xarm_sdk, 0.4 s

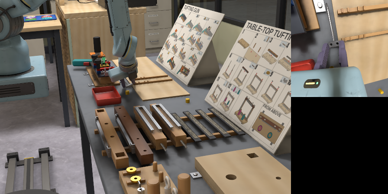R 496 -18 776, 21 51 -83, 97 1 25, 27. Base. Camera 177 -1427 1218, 24 91 -33, 96 -27 -4
arm.set_servo_cartesian([496.1, -17.7, 776.3, 163.5, -29.7, 99.0])
arm.set_gripper_position(324)
base.move(0.0, 0.0, 0.0)

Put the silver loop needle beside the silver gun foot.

arm.set_servo_cartesian([495.8, -17.6, 788.2, 163.5, -29.7, 99.0])
arm.set_gripper_position(203)
base.move(0.0, -0.2, 0.0)
